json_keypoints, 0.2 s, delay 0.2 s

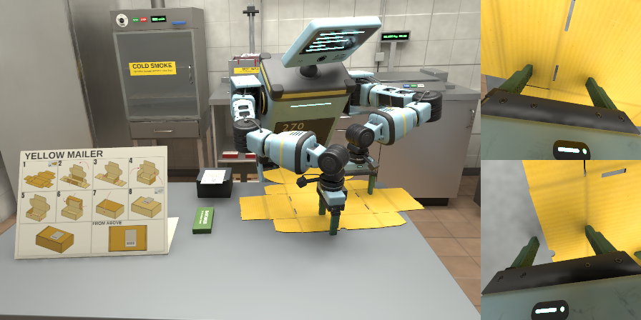R 623 -118 18, -8 1 -100, -99 9 8, 90. L 465 54 15, 0 0 -100, -12 -99 0, 104. Base. Camera 1451 -527 583, -91 16 -37, 19 98 -4
{"right": {"points": [633.2, -119.2, 137.7, 677.8, -122.9, 13.5, 568.7, -112.8, 22.7]}, "left": {"points": [464.7, 54.5, 134.7, 458.0, -7.3, 14.8, 472.4, 115.9, 14.6]}, "base": [0.0, 0.0, 0.000]}

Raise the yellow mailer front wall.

{"right": {"points": [625.3, -125.2, 131.6, 669.7, -130.5, 7.5, 561.0, -116.6, 16.7]}, "left": {"points": [466.7, 55.6, 111.7, 460.4, -7.2, -7.7, 472.9, 116.0, -8.9]}}
